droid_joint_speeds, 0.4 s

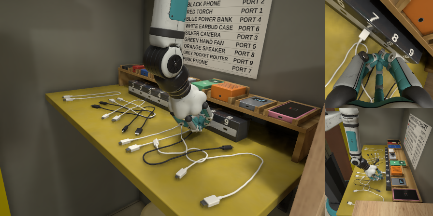R joints 34 73 112 -34 -44 104, 516 -190 37, 64 4 -77, -19 -96 -20, 8, tips 0 -13 146, 9 -3 145, 8 10 146, -5 10 146, -10 -5 145. Torso joints 964. Base. Camera 28 -582 300, 62 71 -34, 77 -64 5

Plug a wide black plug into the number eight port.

[0.00, 0.00, 0.00, 0.00, 0.00, 0.00, 1.00, 0.000, 0.005, -0.002, -0.005, 0.001, -0.002, -0.004, -0.003, -0.004, 0.004, -0.006, -0.001, 0.006, 0.003, -0.001, 0.000, 0.000, 0.000, 0.000]
